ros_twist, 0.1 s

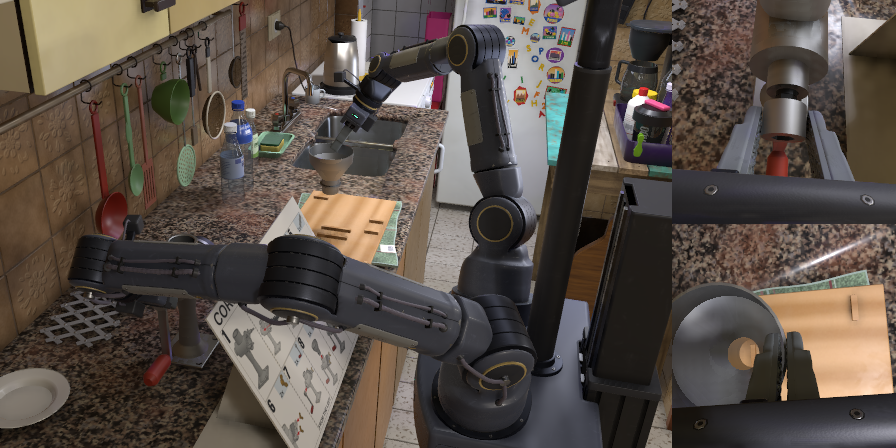R 477 -525 208, 50 7 -86, 1 -100 -8, 4. L 603 177 176, 0 -71 -71, -100 0 1, 33. Base. Camera 84 1092 853, 21 -86 -46, -97 -25 3

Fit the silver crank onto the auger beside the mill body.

right_twist: {linear: {x: 0.000, y: 0.000, z: 0.000}, angular: {x: 0.00, y: 0.00, z: 0.00}}
right_gripper: {position: 0.000}
left_twist: {linear: {x: 0.000, y: -0.022, z: 0.000}, angular: {x: 0.00, y: 0.00, z: 0.00}}
left_gripper: {position: 0.019}
cmd_vel: {linear: {x: 0.000, y: 0.000}, angular: {z: 0.00}}
